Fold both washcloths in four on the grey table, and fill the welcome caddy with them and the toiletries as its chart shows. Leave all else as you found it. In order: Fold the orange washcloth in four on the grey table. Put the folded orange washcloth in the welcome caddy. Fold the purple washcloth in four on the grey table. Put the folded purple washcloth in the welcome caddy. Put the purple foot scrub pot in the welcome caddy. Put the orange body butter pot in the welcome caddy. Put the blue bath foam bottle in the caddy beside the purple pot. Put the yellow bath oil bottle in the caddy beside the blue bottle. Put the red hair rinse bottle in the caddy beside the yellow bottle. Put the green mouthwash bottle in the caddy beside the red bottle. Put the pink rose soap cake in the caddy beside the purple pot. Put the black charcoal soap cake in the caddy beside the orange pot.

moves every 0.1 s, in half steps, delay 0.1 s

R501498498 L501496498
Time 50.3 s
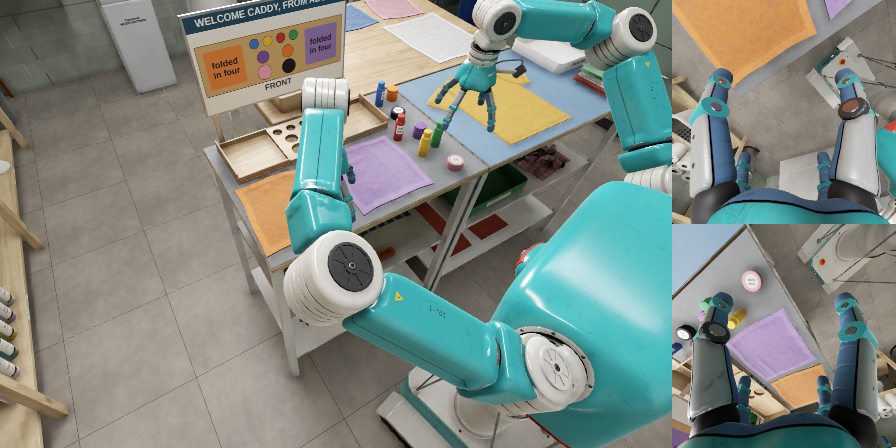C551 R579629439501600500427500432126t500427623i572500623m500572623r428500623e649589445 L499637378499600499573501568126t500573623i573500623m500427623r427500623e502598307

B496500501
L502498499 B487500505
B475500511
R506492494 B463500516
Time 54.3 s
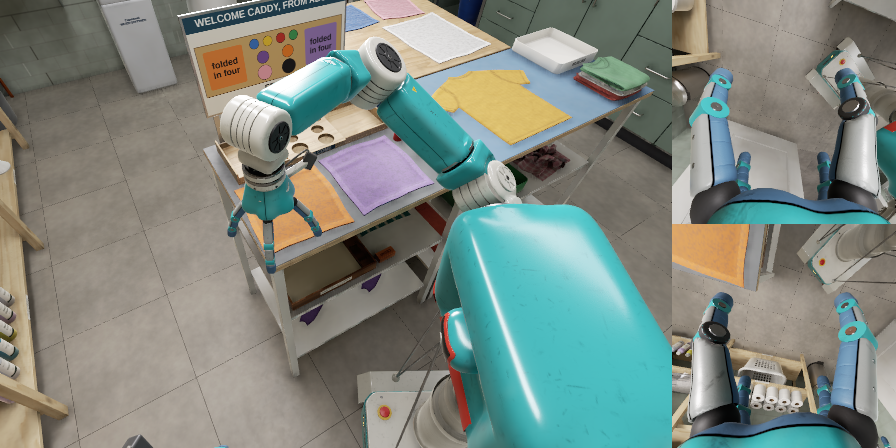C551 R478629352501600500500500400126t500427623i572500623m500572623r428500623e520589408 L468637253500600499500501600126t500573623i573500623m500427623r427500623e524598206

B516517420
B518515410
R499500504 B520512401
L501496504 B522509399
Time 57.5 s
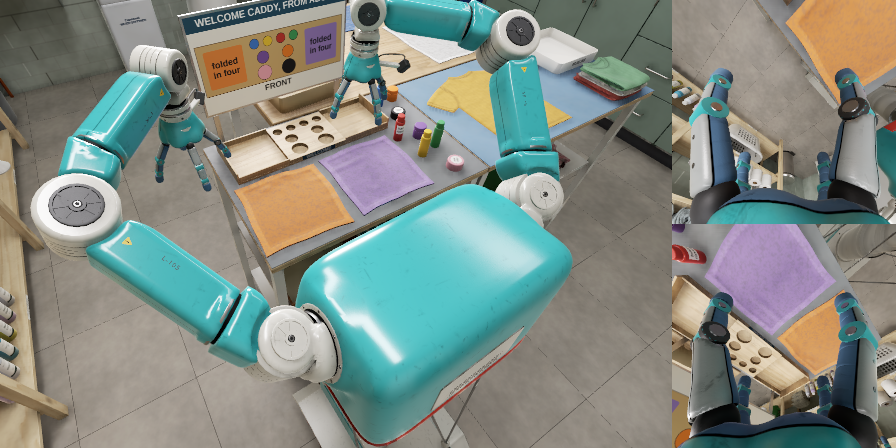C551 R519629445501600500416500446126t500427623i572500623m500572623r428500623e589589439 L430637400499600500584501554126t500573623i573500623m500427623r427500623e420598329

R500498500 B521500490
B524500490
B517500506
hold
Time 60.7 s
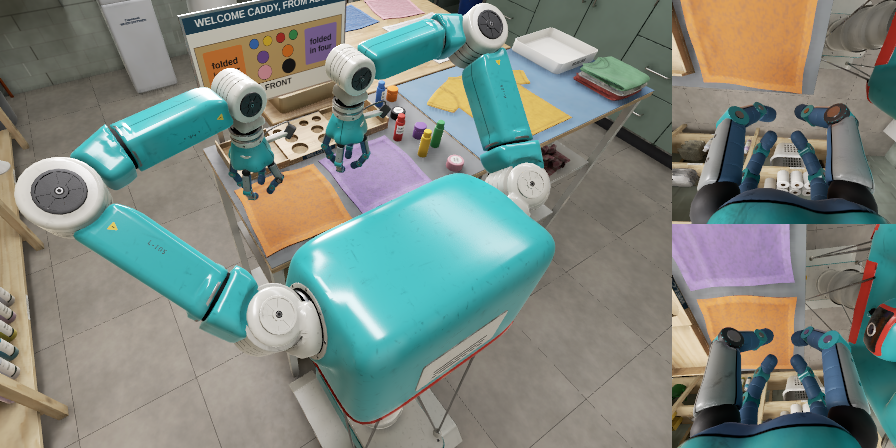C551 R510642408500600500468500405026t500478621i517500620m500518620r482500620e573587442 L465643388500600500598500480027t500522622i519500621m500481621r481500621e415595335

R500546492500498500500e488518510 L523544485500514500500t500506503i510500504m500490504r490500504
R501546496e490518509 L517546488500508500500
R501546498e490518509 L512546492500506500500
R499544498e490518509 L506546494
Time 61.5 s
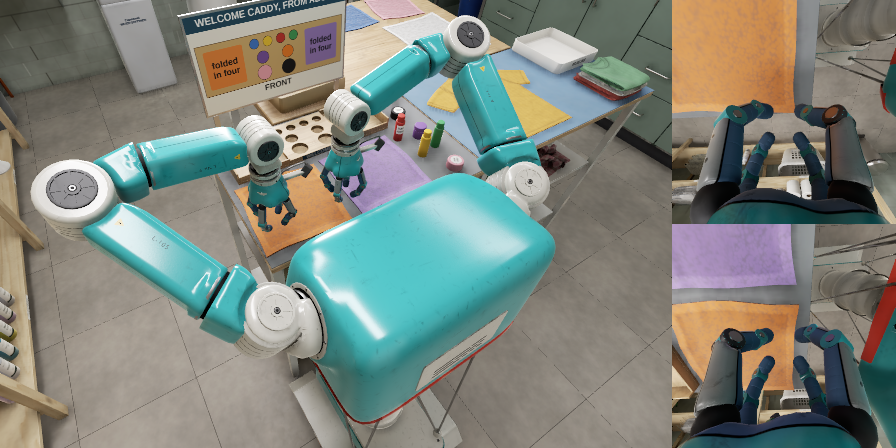C551 R509663407500600500470500405035t500476623i525500623m500525623r475500623e568595445 L470663385500600500595500470035t500525623i525500623m500475623r475500623e413601340

R499544498 L501542498
R502544499 L501544498
R502544499 L500544500
R500542500 L499542498
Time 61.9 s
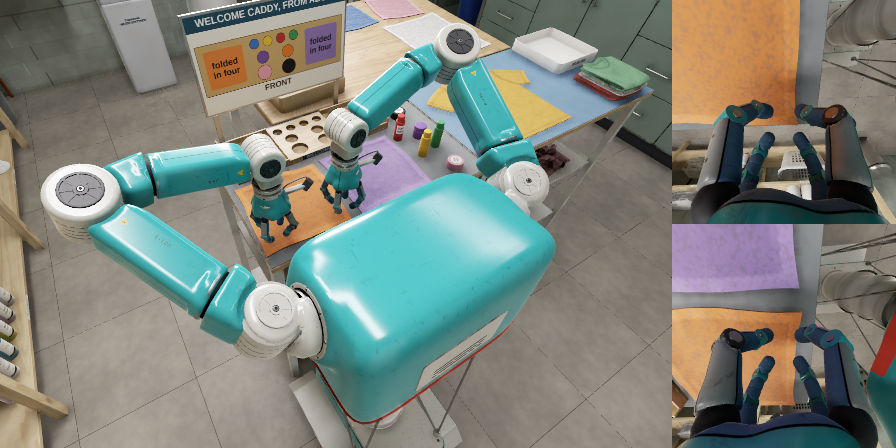C551 R509672407500600500470500405036t500476623i525500623m500525623r475500623e566599447 L470672384500600500595500470036t500525623i525500623m500475623r475500623e412606343

R499536498 L501536498
R501530498 L501528498
R501516498 L502514499
hold
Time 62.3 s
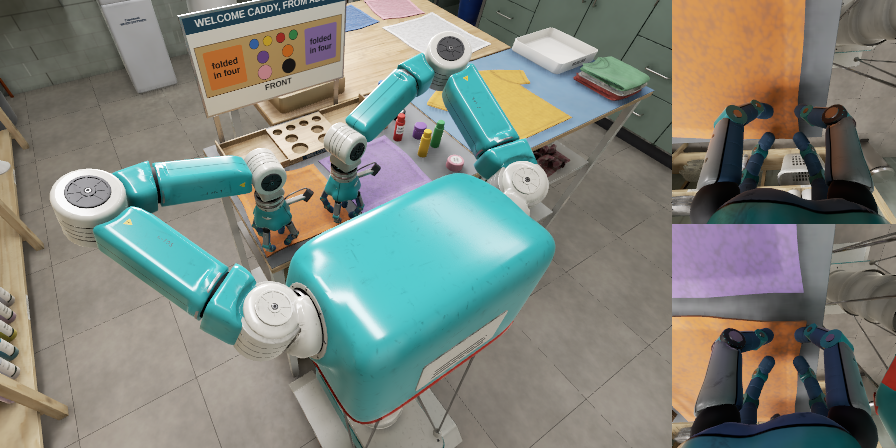C551 R509681407500600500470500405036t500476623i525500623m500525623r475500623e563604448 L470681384500600500595500470036t500525623i525500623m500475623r475500623e411611345

hold
hold
L499498498
hold
R502494499
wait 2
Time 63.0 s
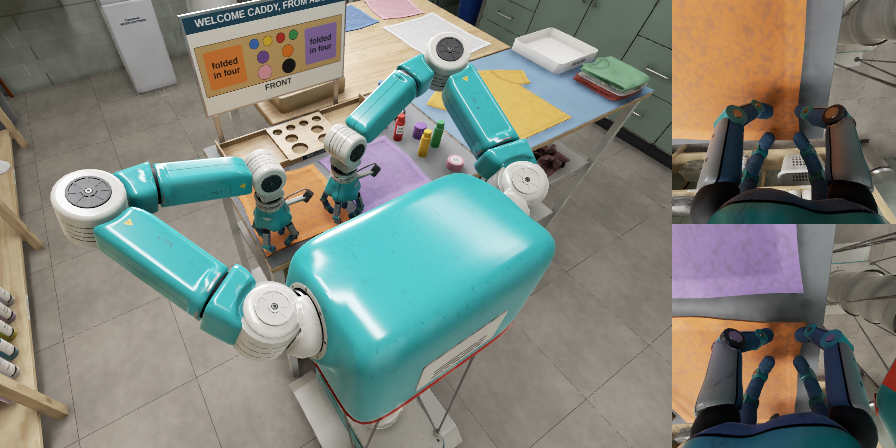C551 R509681407500600500470500405036t500476623i525500623m500525623r475500623e563604448 L470681384500600500595500470036t500525623i525500623m500475623r475500623e411611345

hold
L500498500
R501502502 L496502501
R501504504 L492504500
R501506504 L490504501
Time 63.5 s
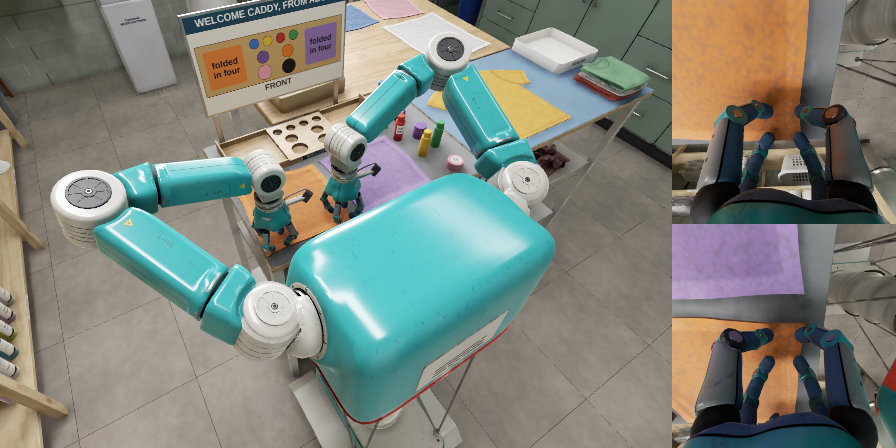C551 R509681407500600500470500405036t500476623i525500623m500525623r475500623e563604448 L469682385500600500595500470036t500525623i525500623m500475623r475500623e411612345

R502506501 L494504500
R502504499 L498504499
R502504499 L500504500
R499504498 L502504499
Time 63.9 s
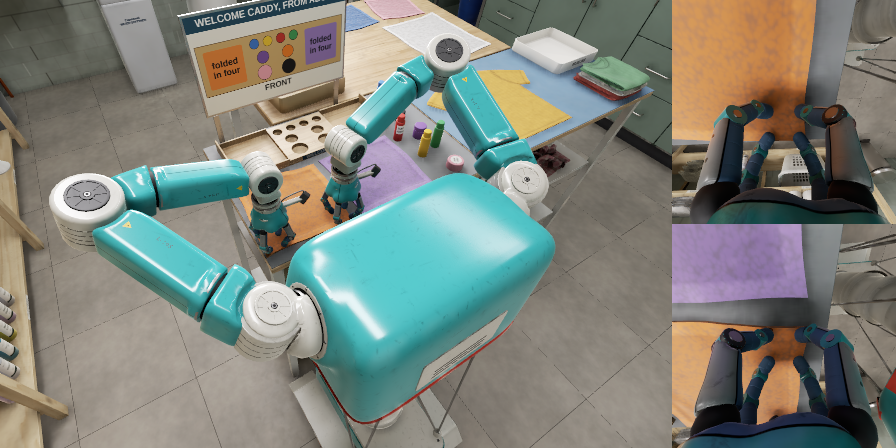C551 R510683408500600500470500405036t500476623i525500623m500525623r475500623e563605449 L468683385500600500595500470036t500525623i525500623m500475623r475500623e410613344

R501504498 L501504498
R501504498 L501504498
R502504499 L501504498
R500506500
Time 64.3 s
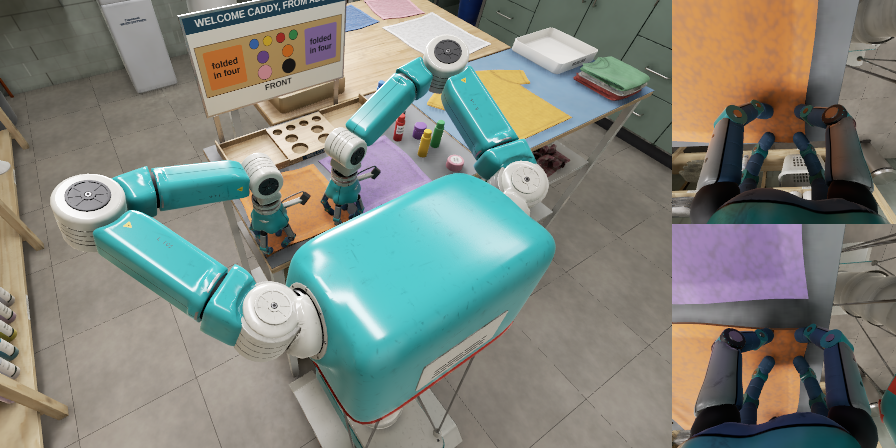C551 R510684407500600500470501405035t500476623i524500623m500524623r475500623e563606449 L468684385500600500595500470035t500524623i525500623m500476623r476500623e410613345

hold
Lt500501500r499500501
hold
Rt500499500 Lm500499501
hold
Rt500504500i495500500m500496500r505500500 Lt500496500i496500500m500504500r504500500
L501502498t500495500
R500502500m500495500r505500500 Lt500495500i496500500m500505500r504500500
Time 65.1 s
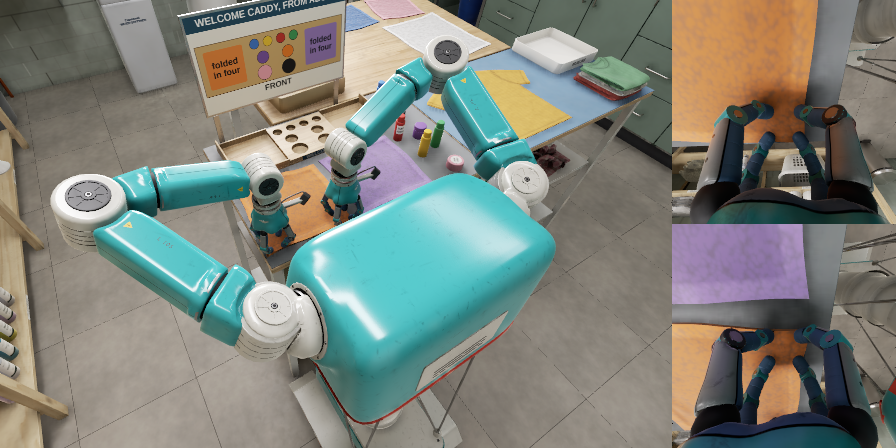C551 R510684407500600500470500405032t500477623i523500623m500523623r477500623e563606449 L468684385500600500595500470032t500523623i523500623m500477623r477500623e410613345

Rt500504500i496500500m500495500r505500500 Lt500495500i495500500m500504500r504500500
R502502499t500504500i496500500m500495500r505500500 Lt500495500i495500500m500504500r504500500
Rt500504501i496500501m500495500r506500500 L502502499t500494500i495500500m500504501r504500501
R502502499t500504500i496500500m500494499r506500499 Lt500494500i494500500m500504501r504500501
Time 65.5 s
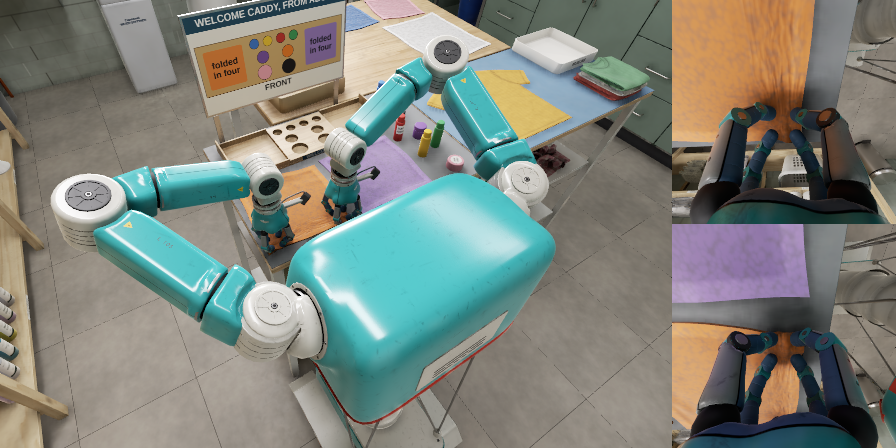C551 R509684407500600500470500405024t500482623i518500623m500520624r480500624e563606449 L468684385500600500595500470022t500518624i521500624m500482623r482500623e410613345

Rt500505500i495500500m500494500r507500499 Lt500494499i494500499m500505500r504500500
R501504498t500505500i494500500m500494500r507500499 Lt500494499i493500499m500506500r505500500
Rt500505500m500494500r507500499 Lt500494499i493500499m500506499r505500500
Rt500505500i494500499m500494499r507500499 L501504498t500495500i493500499m500506499r505500500
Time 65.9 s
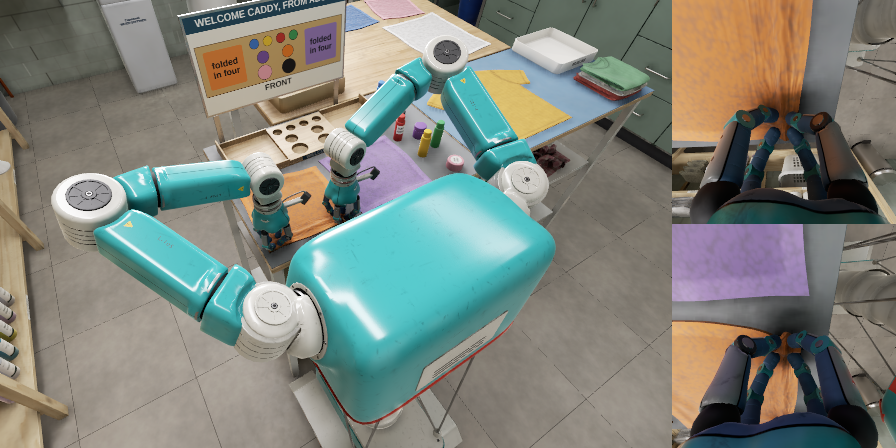C551 R509684407500600500470500405013t500487623i514500624m500514624r485500624e562606449 L468684385500600500595500470012t500511623i517500624m500485624r487500623e410613345

R500504500t500505500i493500499m500494499r507500499 L502504499t500495500i493500499m500502499r505500500
Rt500506500i495500499m500494500r507500499 Lt500494500i497500499r505500500
Rt500501499i498500498m500494499r502500498 Lt500498499r505500500
Ri498500498m500492499r502500498 Lr506500499
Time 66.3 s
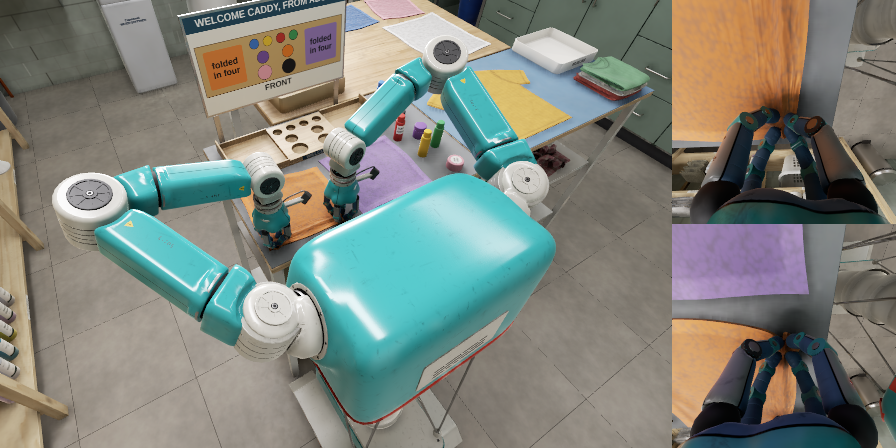C551 R509684407500600501470500405007t500490625i513500625m500511625r487500625e562606449 L468683385500600500595500470009t500508625i515500625m500486624r491500624e411613345

R500506500t500511495i485500493m500487493r515500493 L502504499r507500501
R500496500t500523486i468500479m500471478r532500479 L502496499r507500502
R502482499t500532474i457500460m500461459r542500460 L501484498t500485491i479500488m500519489r519500486
R502470499t500534470i456500453m500459453r544500454 L499472498t500474481i464500472m500534473r533500466
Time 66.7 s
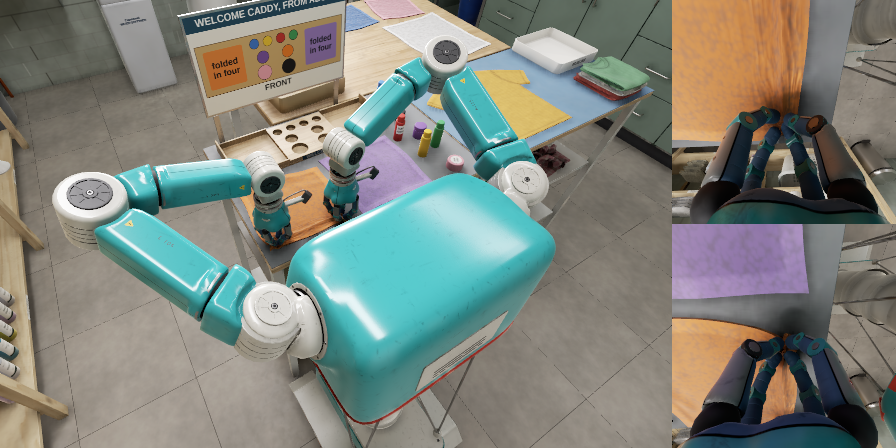C551 R509683407500600500470500405003t500492624i511500624m500508624r488500624e562606449 L469683385500600500595500470009t500509624i514500624m500487623r495500627e411613346

R502462499i457500454m500460454r543500455 L500462500t500468471i462500460m500540459r538500447
R499470498 L502468499t500469472i468500466m500538461r538500452
R499486498 Lt500499501i505500505m500497502r501500500
Lt500498501i503500504m500496502
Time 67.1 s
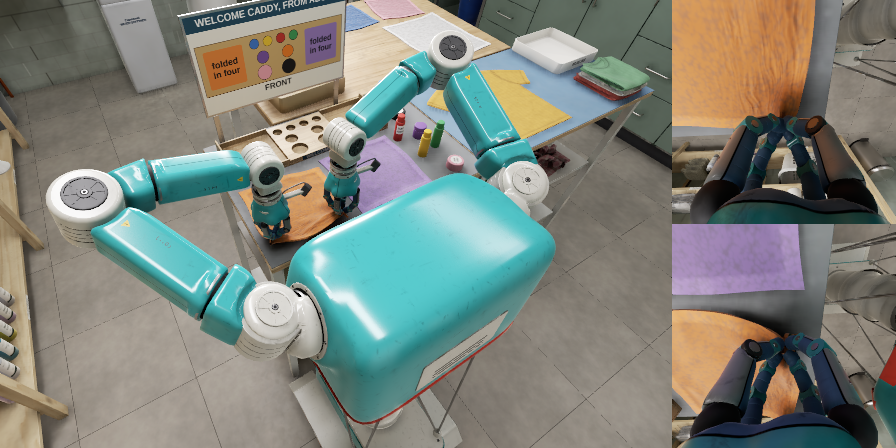C551 R509678407500600500470500405002t500492623i511500624m500507624r489500623e564603448 L469677385500600500595500470001t500506622i503500619m500491621r497500623e411610344

R502496499 Lt500496501i502500504
Lt500493499i497500502
Lt500491498i496500500r503500498
Li493500502
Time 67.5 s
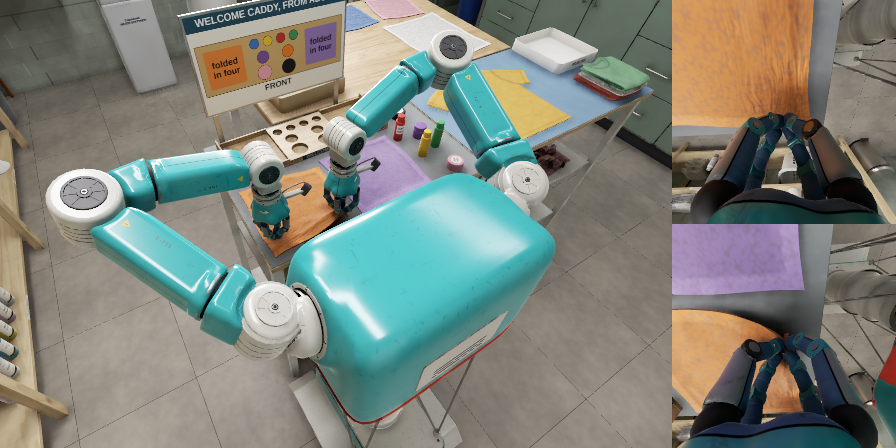C551 R509677407500600500470501405002t500492623i511500624m500507624r489500623e564603448 L469677385500600500595500470007t500508626i506500624m500487623r494500625e411610344

Lt500493496i491500500m500502499r506500497
L501494498t500498497i498500500m500499500r501500498
L501488498t500510498i511500499m500491500r489500499
L500484500t500517498i521500498m500485501r480500499
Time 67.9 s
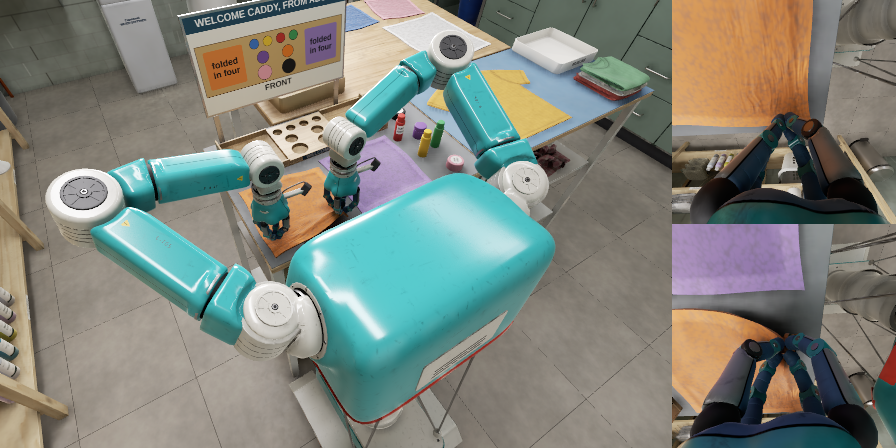C551 R509677407500600500470501405002t500492623i511500624m500507624r489500623e564603448 L469677385500600500595500470007t500509626i505500627m500488623r493500625e411610344

L502482499t500518498i523500497r481500499
L504486493t500511498i517500496
L504492486i509500498m500496500
L504506486r497500500
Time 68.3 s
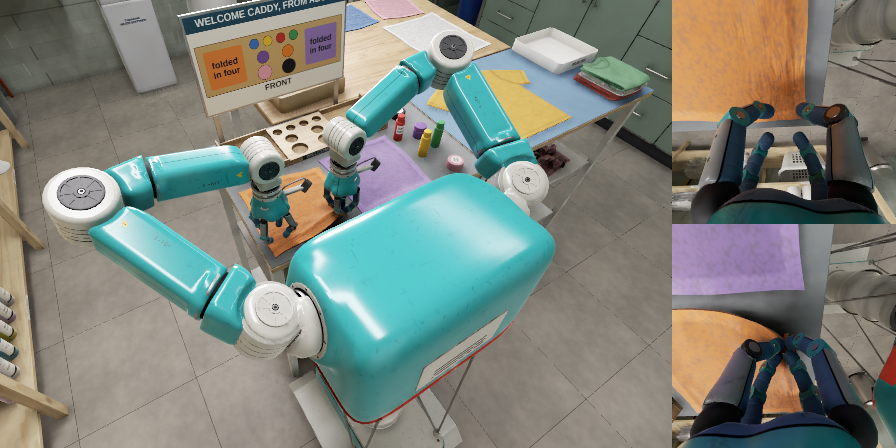C551 R509677407500600500470500405002t500492623i511500624m500507624r489500623e564603448 L469674385500600500595500470040t500527623i525500624m500474624r475500623e411608343

L504518493
L501524498i501500500
L500524500
L502520499
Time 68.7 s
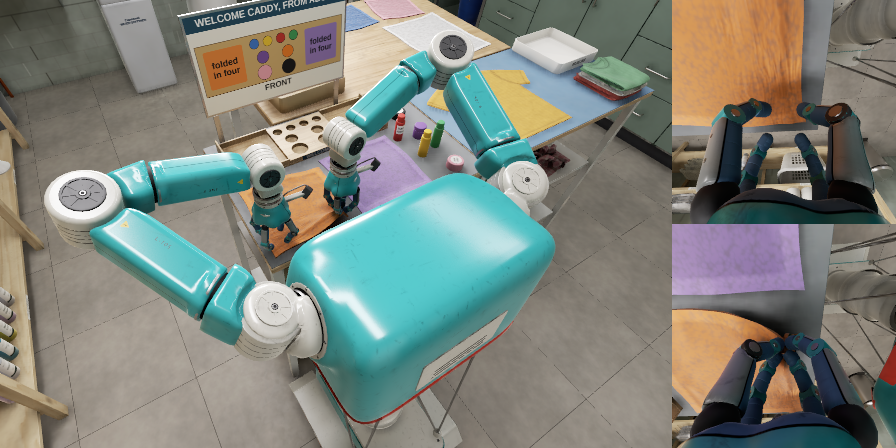C551 R509677407500600500470500405002t500492623i511500624m500507624r489500623e564603448 L469678384500600500595500470041t500527623i527500623m500472623r473500623e411610343

L501518498
L501514498
R499498498 L501510498
L500508500
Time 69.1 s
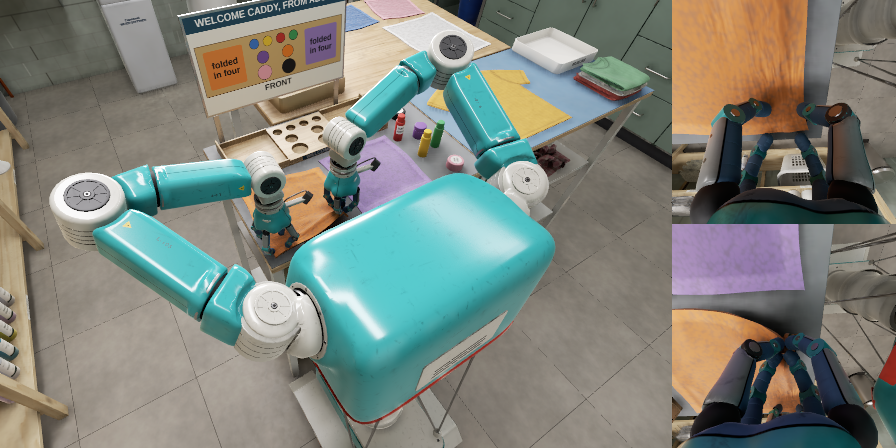C551 R509677407500600500470501405002t500492623i511500624m500507624r489500623e564603448 L469682384500600500595500470042t500527623i527500623m500472623r473500623e410613345

L500508500
L502506499
L501504498
L501502498
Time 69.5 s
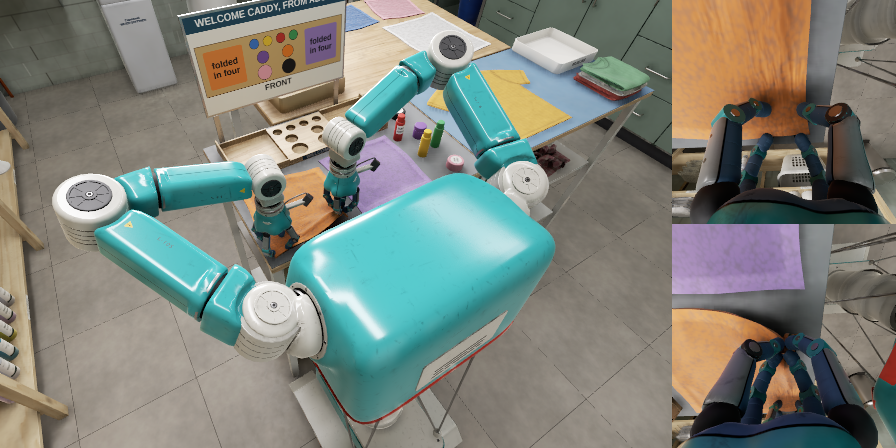C551 R509677407500600500470501405002t500492623i511500624m500507624r489500623e564603448 L469684384500600500595500470041t500527623i527500623m500472623r473500623e410614345

L501502498
Lr499500500
Li501500500
hold
L502496499
L504490499
L507490502
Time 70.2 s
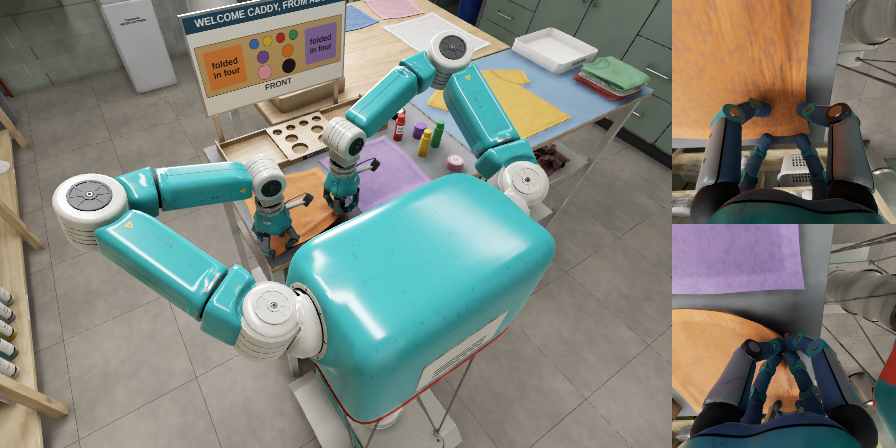C551 R509677407500600500470500405002t500492623i511500624m500507624r489500623e564603448 L469683384500600500595500470041t500527623i528500623m500472623r472500623e410614345

L509494503
L507500502
L504506501
L502506499
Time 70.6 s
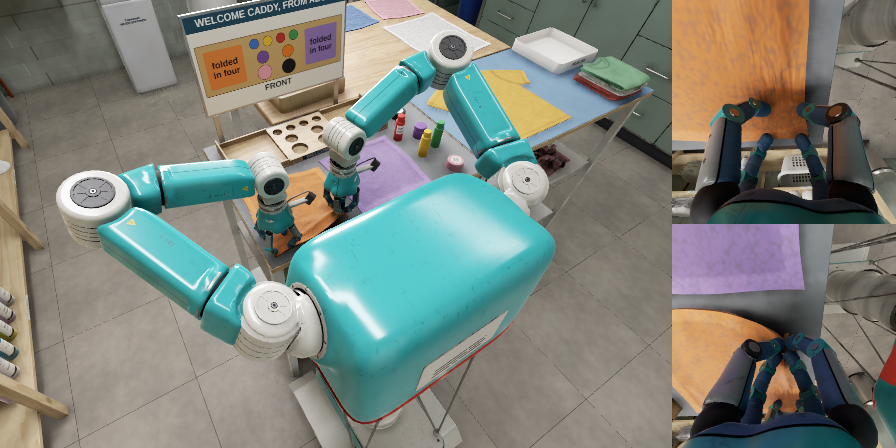C551 R509677407500600500470500405002t500492623i511500624m500507624r489500623e564603448 L471683384500600500595500470042t500527623i528500623m500472623r472500623e411613347

L501504498
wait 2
Lt500497500i497500500m500503500r503500500
L499504498t500496500i495500500m500505500r504500500
Lt500496500r504500500
L499502498t500496500i496500500m500504500r504500500
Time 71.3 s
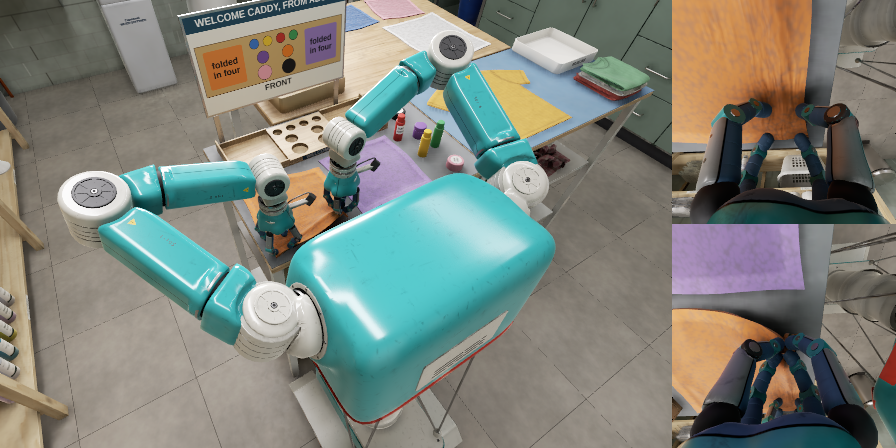C551 R509677407500600500470501405002t500492623i511500624m500507624r489500623e564603448 L471684385500600500595501470039t500526623i527500623m500473623r473500623e411614347

Lt500496500i496500500m500504500r504500500
Lt500496500i496500500m500504500r504500500
Lt500496500i496500500m500504500r504500500
Lt500496500i496500500m500504500r504500500
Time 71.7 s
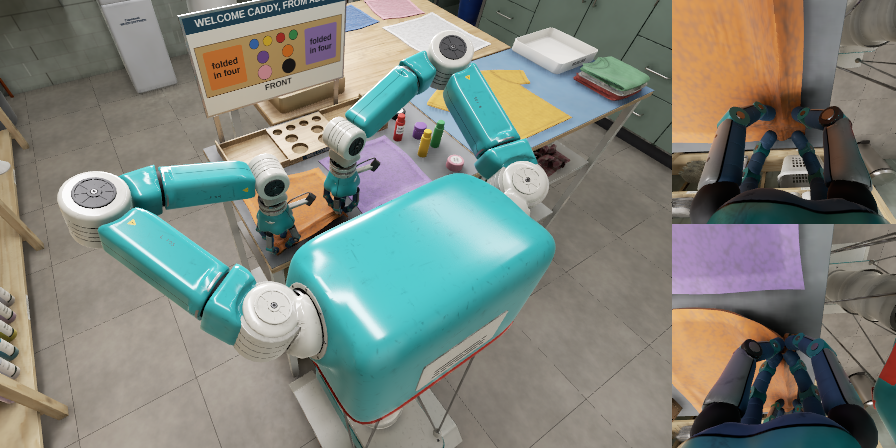C551 R509677407500600500470500405002t500492623i511500624m500507624r489500623e564603448 L471684385500600500595500470026t500519623i521500623m500480623r479500623e411614347

Lt500496500i496500500m500504500r504500500
L501502498t500495500i496500500m500504500r504500500
Lt500495500i495500500m500504500r504500500
Lt500495500m500504500r504500500
L499502498t500495500i495500500m500504500r504500500
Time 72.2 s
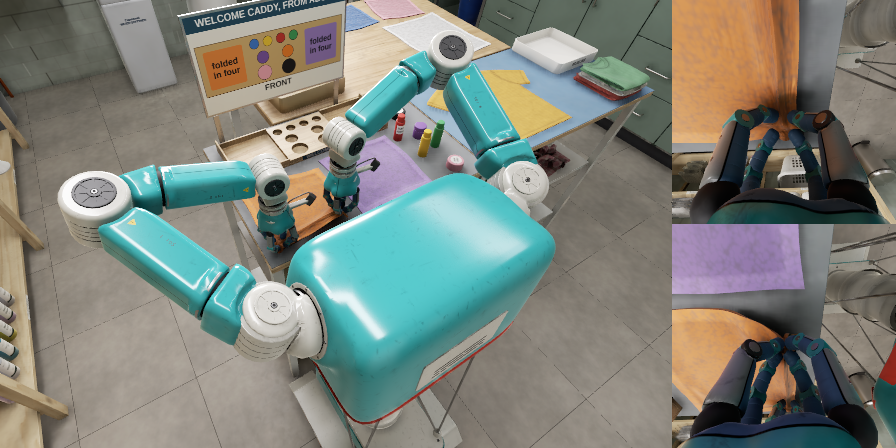C551 R509677407500600500470500405002t500492623i511500624m500507624r489500623e564603448 L471684385500600500595500470017t500514623i516500623m500484623r484500623e411614347

Lt500495500i495500500m500505500r505500500
Lt500494500i495500500m500505500r505500500
Lt500493499i494500500m500506500r506500500
Lt500498498i493500499m500506499r507500499
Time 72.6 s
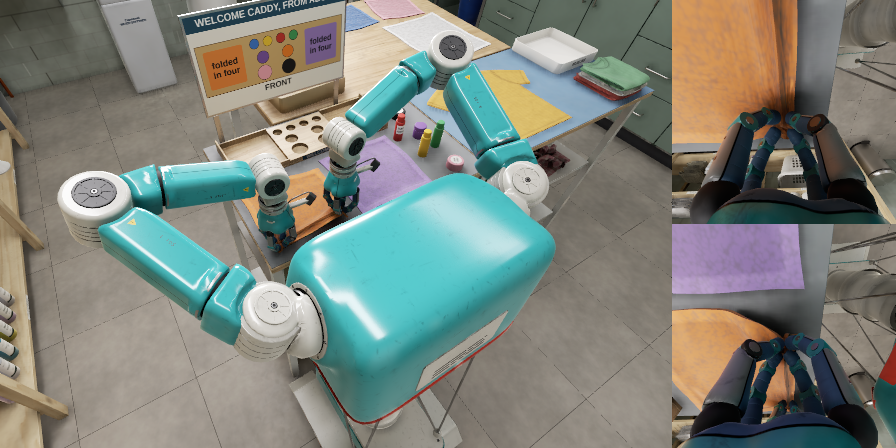C551 R509677407500600500470500405002t500492623i511500624m500507624r489500623e564603448 L471683385500600500595500470011t500511625i513500624m500486624r486500624e411614347

L499502496t500498498i492500499m500502499r508500499
L499490496t500488494i487500493m500512494r513500493e501490496
L499476496t500476485i470500478m500529479r530500478e501480491
L499466498t500467474i460500459m500540462r541500459
L499464498t500465470i459500454m500541457r542500454
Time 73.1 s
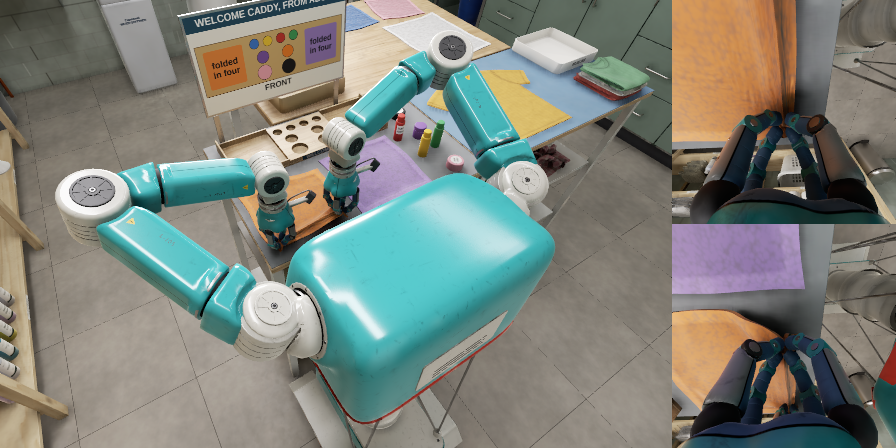C551 R509677407500600500470500405002t500492623i511500624m500507624r489500623e564603448 L471682384500600500595500470007t500510624i511500625m500489623r488500625e412612346

L499478498i459500455m500540458
R502498499
hold
hold
R503472497500504500500 L503470497500494500500
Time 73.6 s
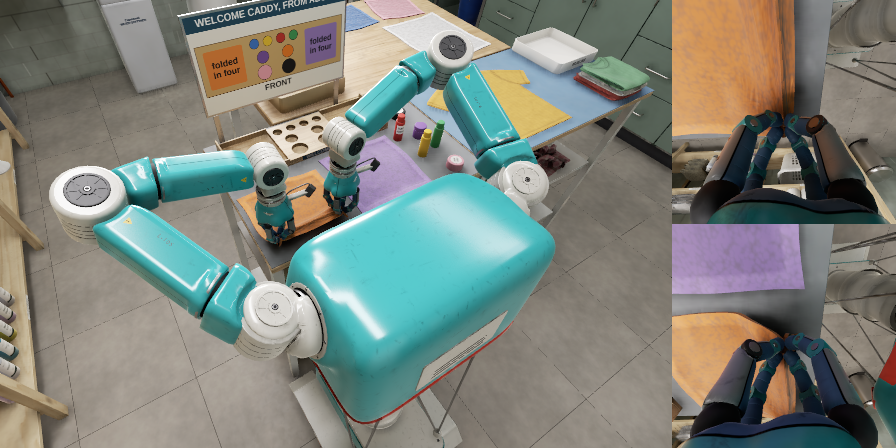C551 R509677407500600500470500405002t500492623i511500624m500507624r489500623e564603448 L471677384500600500595500470005t500508623i510500624m500490623r490500624e412609345

R506442494500508500500 L506442494500486500500
R510414491500512500500 L509414489500476500500
R511398488500516500500e527448479 L510396486500470500500e515444473
R510390486500518500500e528442475 L510388486500468500500e519440467
